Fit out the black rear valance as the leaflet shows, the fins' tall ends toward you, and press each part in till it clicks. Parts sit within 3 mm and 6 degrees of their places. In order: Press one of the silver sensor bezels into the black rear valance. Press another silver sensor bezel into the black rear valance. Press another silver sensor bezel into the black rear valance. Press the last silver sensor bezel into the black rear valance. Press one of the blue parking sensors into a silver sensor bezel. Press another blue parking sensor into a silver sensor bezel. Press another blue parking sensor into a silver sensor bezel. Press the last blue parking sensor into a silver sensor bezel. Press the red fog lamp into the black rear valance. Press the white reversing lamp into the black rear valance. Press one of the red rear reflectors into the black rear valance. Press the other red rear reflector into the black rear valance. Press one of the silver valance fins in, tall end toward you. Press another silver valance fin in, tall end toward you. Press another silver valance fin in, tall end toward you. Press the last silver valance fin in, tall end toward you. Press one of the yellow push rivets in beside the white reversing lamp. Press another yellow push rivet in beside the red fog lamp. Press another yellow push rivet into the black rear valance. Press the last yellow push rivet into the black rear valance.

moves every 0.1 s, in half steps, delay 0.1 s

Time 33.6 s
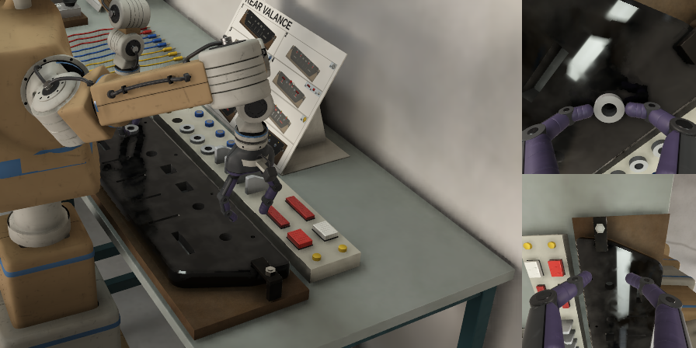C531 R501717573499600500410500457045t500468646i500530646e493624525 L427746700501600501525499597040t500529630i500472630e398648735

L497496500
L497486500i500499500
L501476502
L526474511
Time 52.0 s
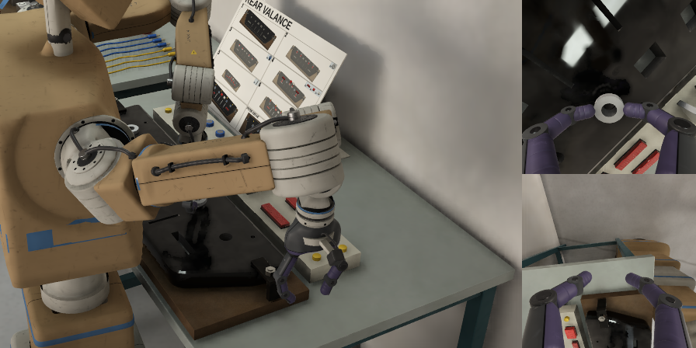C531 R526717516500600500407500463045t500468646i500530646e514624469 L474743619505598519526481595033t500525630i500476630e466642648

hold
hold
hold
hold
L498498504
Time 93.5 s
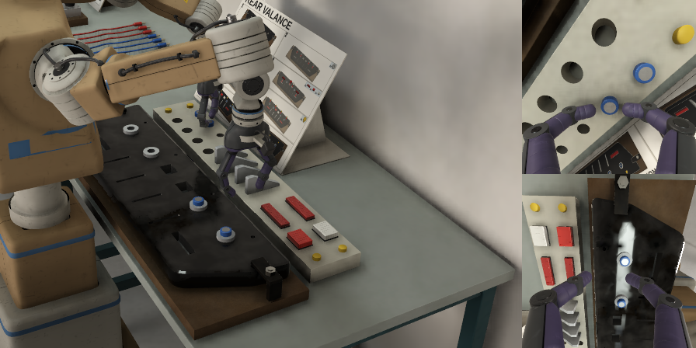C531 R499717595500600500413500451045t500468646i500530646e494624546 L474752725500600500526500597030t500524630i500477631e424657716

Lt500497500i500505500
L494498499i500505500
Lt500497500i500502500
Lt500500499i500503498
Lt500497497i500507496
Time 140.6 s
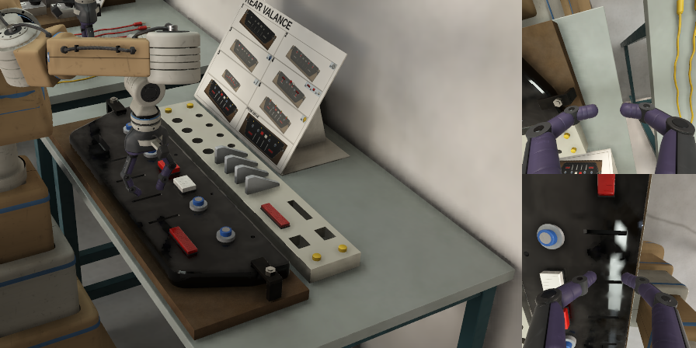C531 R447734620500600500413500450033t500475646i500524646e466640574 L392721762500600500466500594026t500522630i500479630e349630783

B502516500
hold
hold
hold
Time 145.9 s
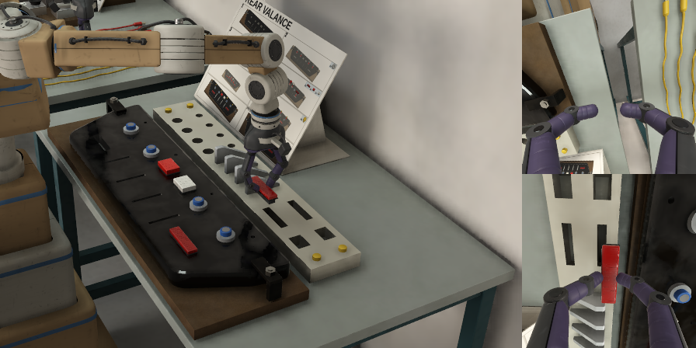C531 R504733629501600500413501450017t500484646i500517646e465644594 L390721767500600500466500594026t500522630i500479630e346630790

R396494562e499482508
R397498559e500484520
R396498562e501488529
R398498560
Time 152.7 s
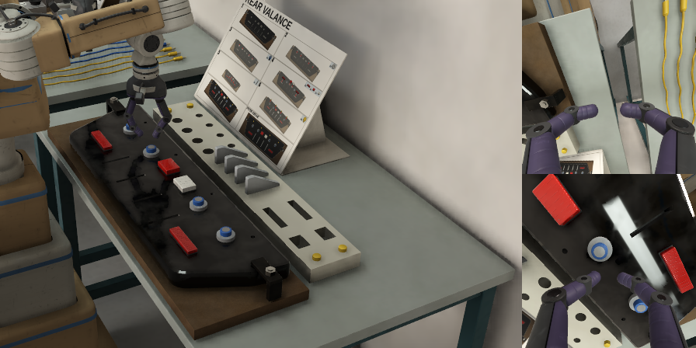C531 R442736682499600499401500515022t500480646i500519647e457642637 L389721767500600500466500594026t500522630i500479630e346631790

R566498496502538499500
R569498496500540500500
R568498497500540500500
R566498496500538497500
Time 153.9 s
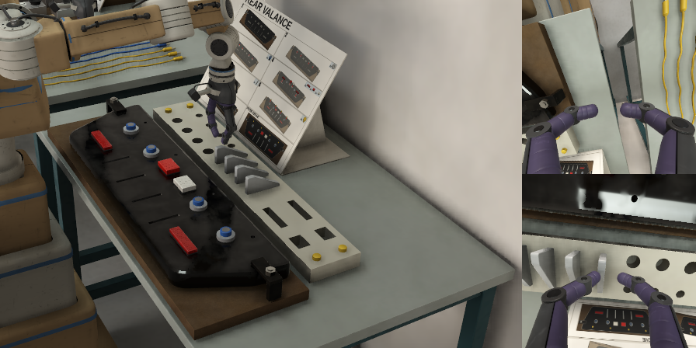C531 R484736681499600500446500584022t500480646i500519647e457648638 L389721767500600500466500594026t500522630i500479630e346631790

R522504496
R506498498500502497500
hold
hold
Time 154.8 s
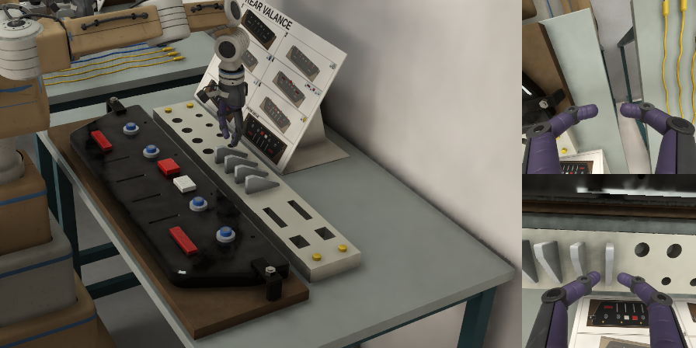C531 R489737681500600500450500587022t500480646i500519647e455651642 L389721768500600500466500594026t500522630i500479630e346631790

hold
hold
R494518495
R494538495
R495542494
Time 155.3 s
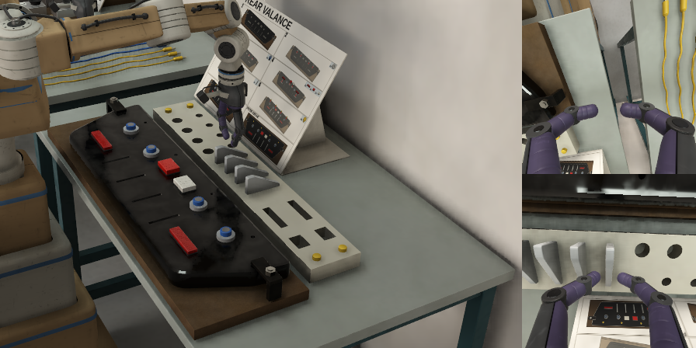C531 R489739681500600500450500587022t500480646i500519647e455651642 L389721767500600500466500594026t500522630i500479630e346631790

R496532495t500506500i500495500
R496520495
R496512495t500506500i500495500
Rt500506500i500495500
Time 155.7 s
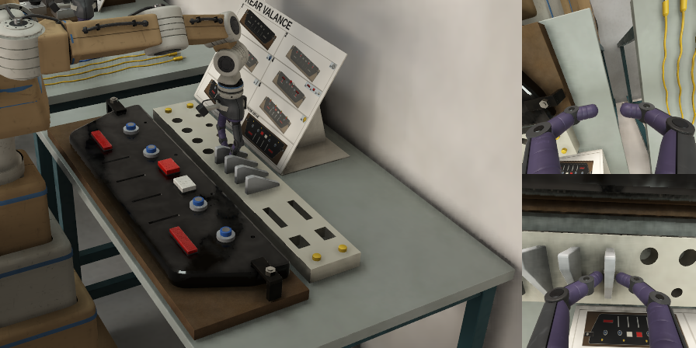C531 R489747681500600499450500587013t500486646i500515647e453657643 L389721767500600500466500594026t500522630i500479630e346631790

Rt500506500i500495500
Rt500502499i500498499
Rt500512493i500481491
Rt500523486i500466479
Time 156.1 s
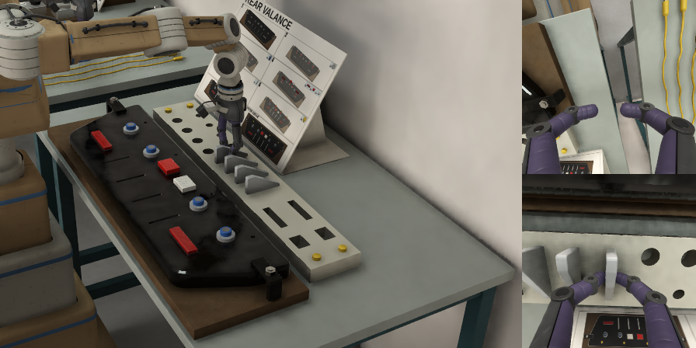C531 R489747681500600500450500587009t500488647i500514647e453657643 L389721767500600500466500594026t500522630i500479630e346631790

R496494495t500530481i500458470
R496480495
R495462494t500528483
R490438493501502502500
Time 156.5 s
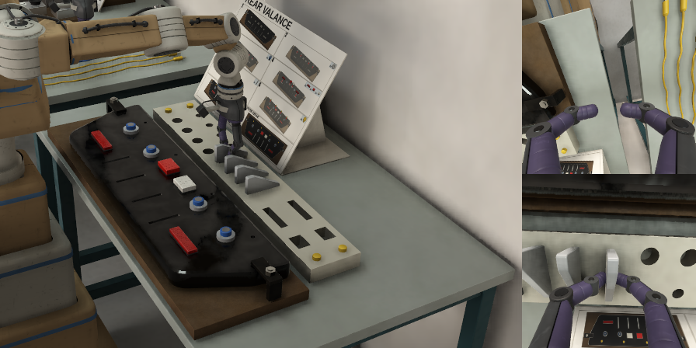C531 R489746681500600500450500587005t500491645i500512646e454656643 L389721767500600500466500594026t500522630i500479630e346631790

R480424490e515444474
R451432481501500502500e525438447
R422450475e527440435
R400476469502500503500e520460440
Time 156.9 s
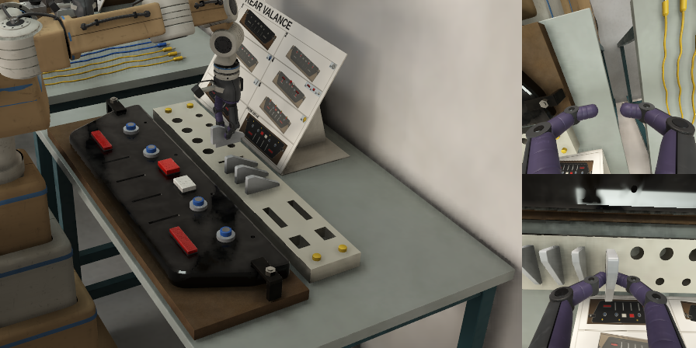C531 R484733680500600501450500587005t500491645i500512646e458645635 L390721768500600500466500594026t500522630i500479630e346630790

R390488469e516480451
R392498468e509490468
R393498470501500504500e503484480
R389500468e500488490
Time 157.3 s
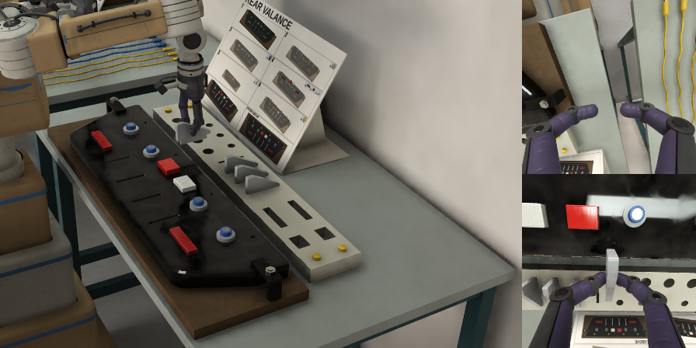C531 R464729675500600502450498587005t500491645i500512646e462639624 L389721767500600500466500594026t500522630i500479630e346630790

R387500469
R390500469501500504500
R391502471
R397508472501500504500
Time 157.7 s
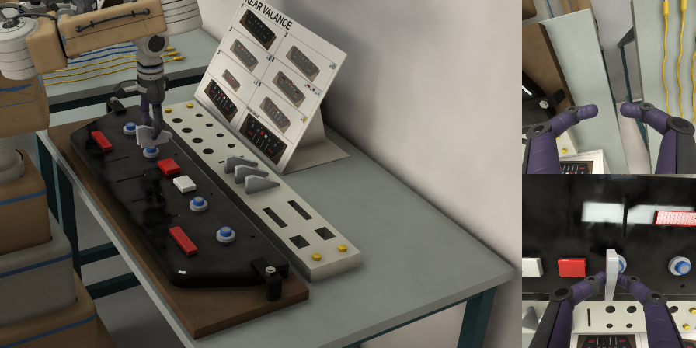C531 R441730669499600503450497587005t500491645i500512646e462637623 L389721767500600500466500594026t500522630i500479630e346630790

R409516475
R437524482
R466528491
R486520495
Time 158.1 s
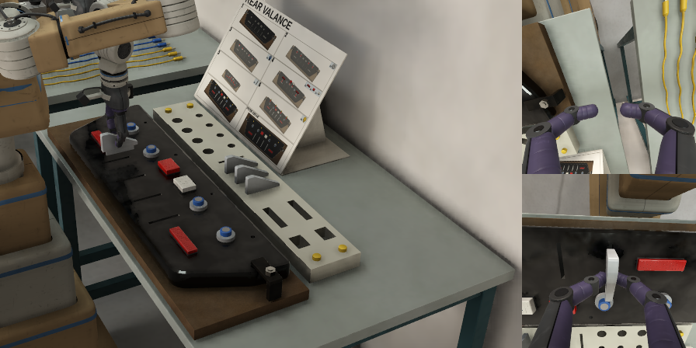C531 R423734664497600503450496587005t500491645i500512646e460642630 L389721767500600500466500594026t500522630i500479630e346630790

hold
hold
hold
hold
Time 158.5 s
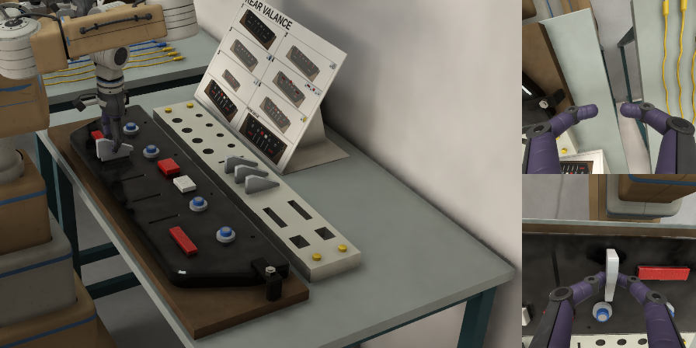C531 R422736664497600503450496587005t500491645i500512646e460644631 L389721767500600500466500594026t500522630i500479630e346630790

hold
hold
R502498499
hold
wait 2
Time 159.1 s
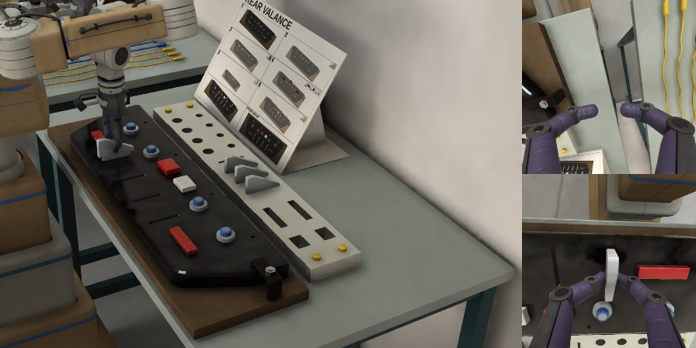C531 R422736664497600503450496587005t500491645i500512646e460644630 L389721767500600500466500594026t500522630i500479630e346630790

R498502497
R498506497500498500500
R498508497
R498508497
hold
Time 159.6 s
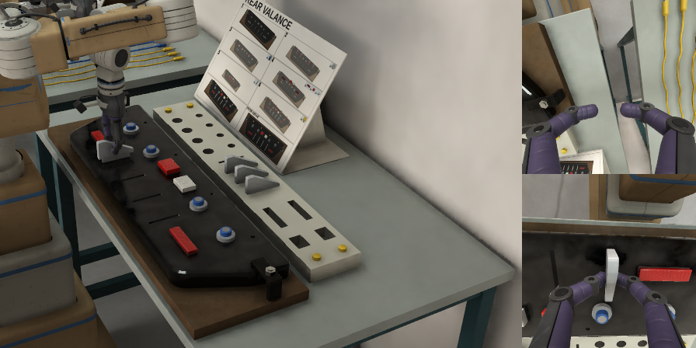C531 R422737664497600503450496586005t500491645i500512646e460645631 L389721767500600500466500594026t500522630i500479630e346630790

hold
hold
R499504498
R499512498e500506503
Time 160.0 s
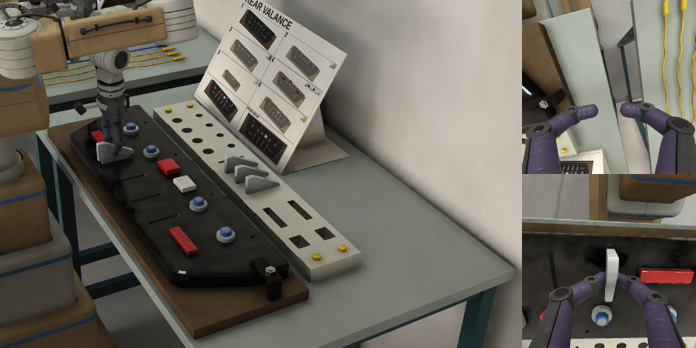C531 R422738664497600503450496586005t500491645i500512646e460645631 L389721767500600500466500594026t500522630i500479630e346630790

R500516497
R499514496
R498514497t500527484i500458470
R500516497
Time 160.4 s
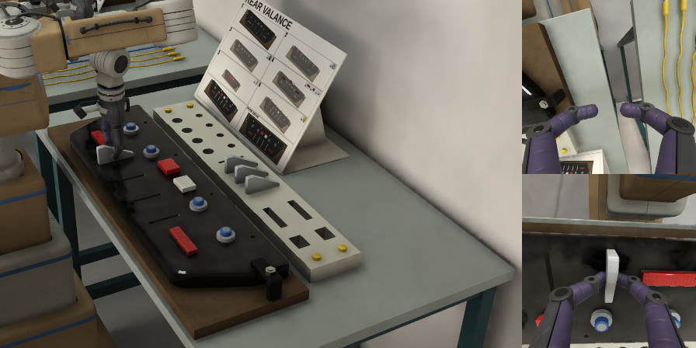C531 R422741664497600503450496586005t500491645i500512645e460647631 L389721767500600500466500594026t500522630i500479630e346630790

R499516498t500528483i500459473
hold
hold
R499506498t500515493i500477489
R498498497t500499500i500499500
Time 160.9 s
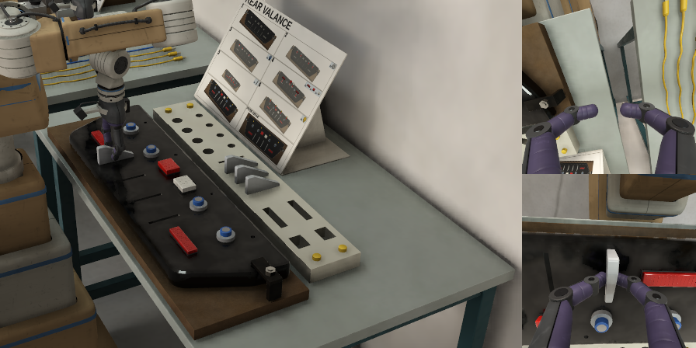C531 R422741664497600503450496586005t500491645i500512645e460647631 L389721767500600500466500594026t500522630i500479630e346630790

R498492497t500498500i500501500
R499482498t500496500i500503500
R500454497t500494500i500504500
R508432497t500493500i500505500
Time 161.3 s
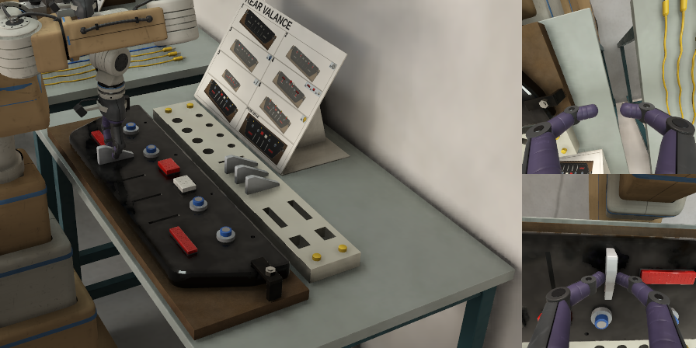C531 R422738664497600503450496586012t500487645i500515646e460646631 L390721768500600500466500594026t500522630i500479630e346630790

R540444500t500495501i500503501
R574468505497500500500
R596486506
R606494506e509490458
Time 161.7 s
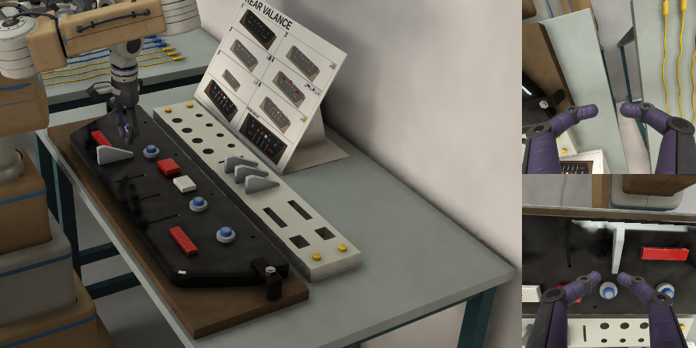C531 R432729665497600502450497586022t500481646i500519647e462638625 L389721767500600500466500594026t500522630i500479630e346630790

R606498506499500498500
R608496508
R606498506499500496500
R606498506
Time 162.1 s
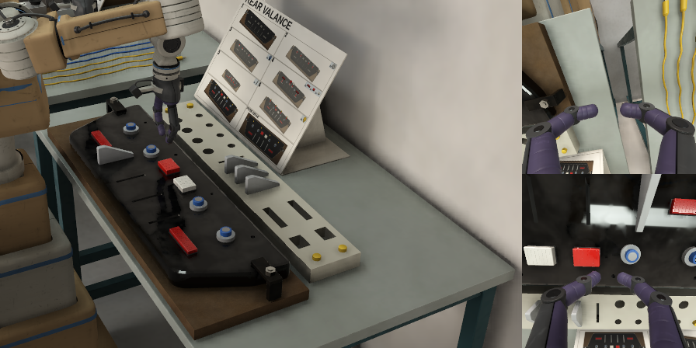C531 R455728667497600501450497586022t500481646i500519647e463637618 L389721767500600500466500594026t500522630i500479630e346630790

R608498508
R608498508
R606500509499500496500
R602502510
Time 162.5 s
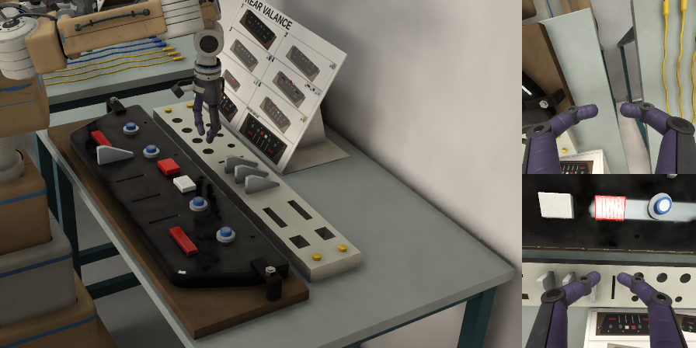C531 R478728669497600501450498586022t500481646i500519647e463637619 L390721767500600500466500594026t500522630i500479630e346630790

R588516507499500496500
R565532504
R534542502
R508538501
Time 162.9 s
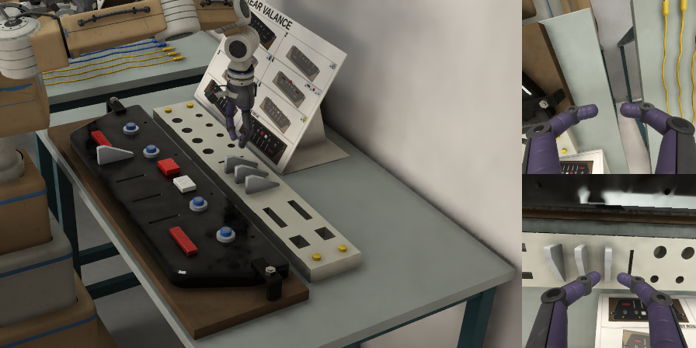C531 R495733670498600500450499586022t500481646i500519647e460643631 L390721767500600500466500594026t500522630i500479630e346630790

R496524498
R498508497
hold
hold
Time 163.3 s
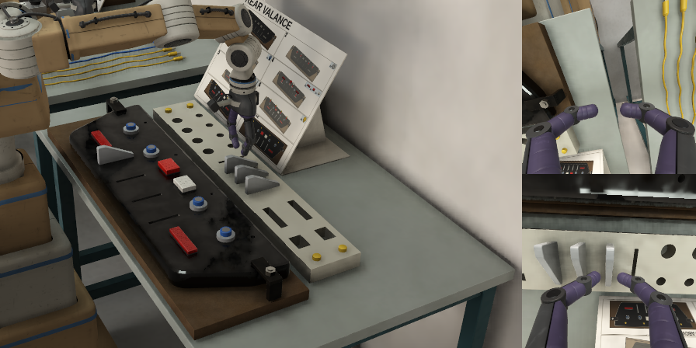C531 R495737670499600500450499586022t500481646i500519647e460647633 L389721767500600500466500594026t500522630i500479630e346630790

hold
hold
R495498496
R494498495
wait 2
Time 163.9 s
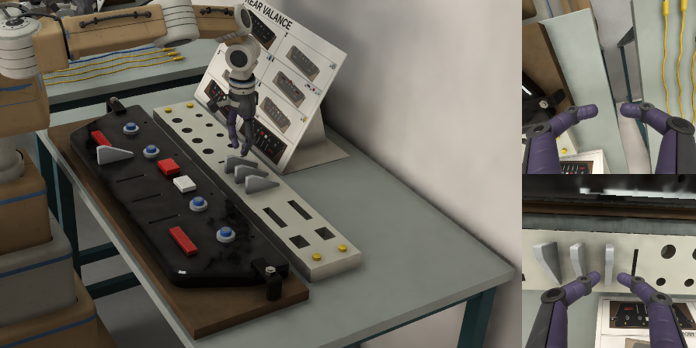C531 R495738670499600500450500586022t500481646i500519647e460647632 L389721767500600500466500594026t500522630i500479630e346630790

hold
R496518498
R496536498499502498500
R496540498
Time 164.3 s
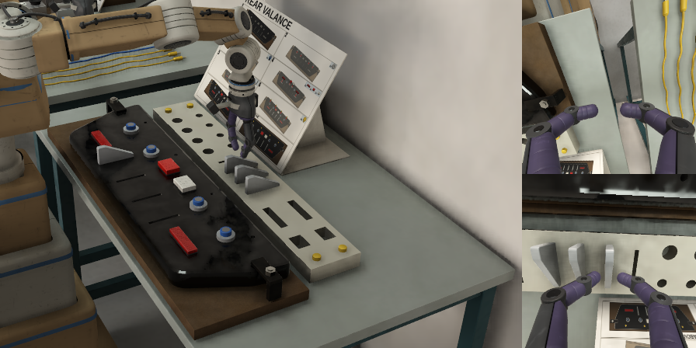C531 R495740670499600500450500586022t500481646i500519647e460648633 L389721767500600500466500594026t500522630i500479630e346630790

R498532497t500505500i500495500
R498520497
R498512497t500505500i500494500
Rt500505500i500494500
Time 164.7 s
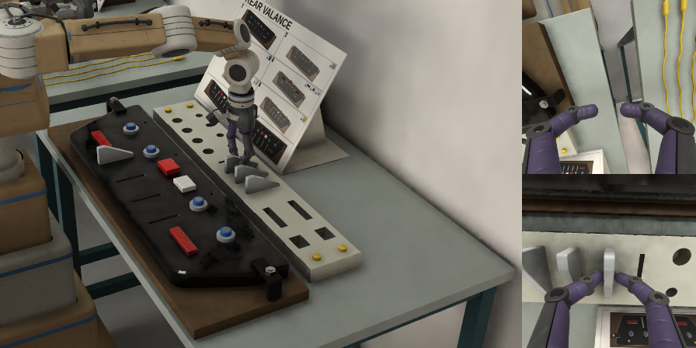C531 R495747671500600500450500587012t500485646i500514647e459654635 L389721767500600500466500594026t500522630i500479630e346630790

Rt500505500i500494500
Rt500501500i500498499
Rt500512494i500482491
Rt500523487i500466479
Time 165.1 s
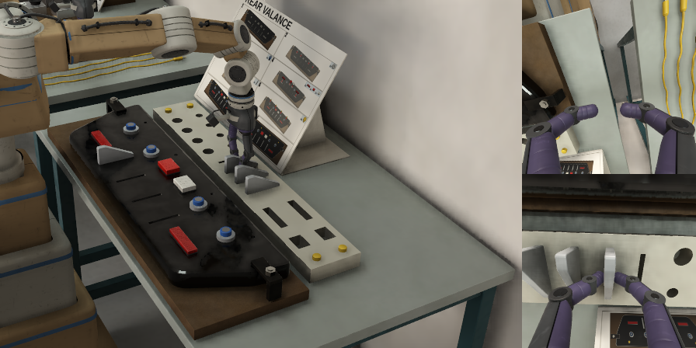C531 R495747671500600500450500587009t500487647i500512647e459654635 L389721767500600500466500594026t500522630i500479630e346630790

R496496495t500530481i500458469
R495480496t500528482i500459470
R495462496t500528483i500458470
R490440493
